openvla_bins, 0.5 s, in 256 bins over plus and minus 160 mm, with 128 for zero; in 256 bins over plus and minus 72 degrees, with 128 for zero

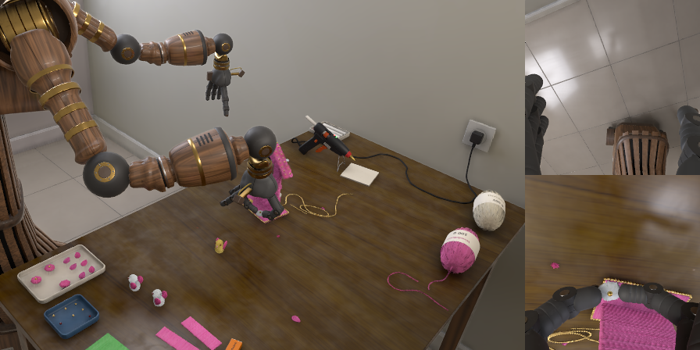R -9 101 1301, -1 75 66, -85 -35 39, 14, tips 0 -19 129, 23 98 133, 0 13 131, -23 100 132. L -165 -272 1920, -9 84 53, 40 52 -76, 126, tips 0 76 145, 23 -74 147, 0 -74 147, -23 -74 147. Camera 814, 9 -84 -53

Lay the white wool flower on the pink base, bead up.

130 119 156 145 150 136 23 128 128 128 128 128 128 128 128 128 128 128 127 128 128 128 128 128 128 255 128 128 128 128 128 128 128 128 128 128 128 128
